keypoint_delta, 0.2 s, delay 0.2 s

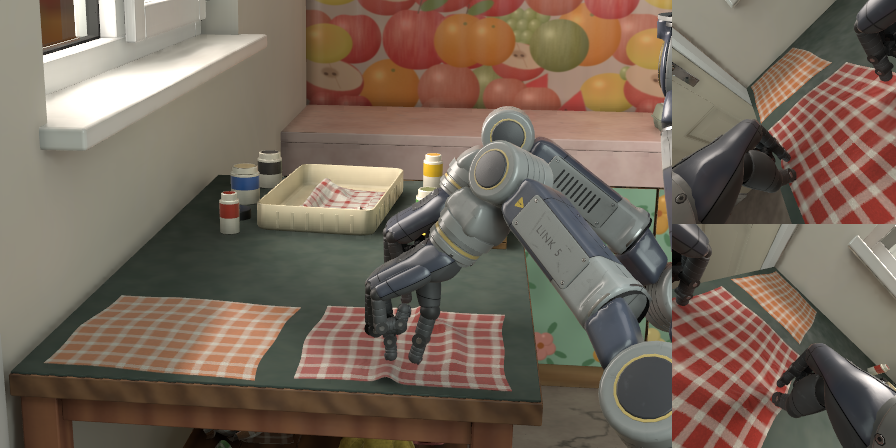R 102 464 1376, 0 100 0, -100 0 4, 2, tips 15 33 125, 16 56 127, 6 44 71, -10 40 63, -21 39 57. L 75 464 1177, 0 100 0, 97 1 -24, 5, tips 15 -31 126, 16 -59 127, 6 -44 73, -10 -41 64, -21 -40 58. Base. Camera 1278, 0 26 97, 100 0 0

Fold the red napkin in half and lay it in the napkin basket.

R500500500547500498453500502t500470499i499535499m500500503r500500502l500500502 L500500500543500489456500511t500528499i499467498m500500501r500500501l500500501 B500500500
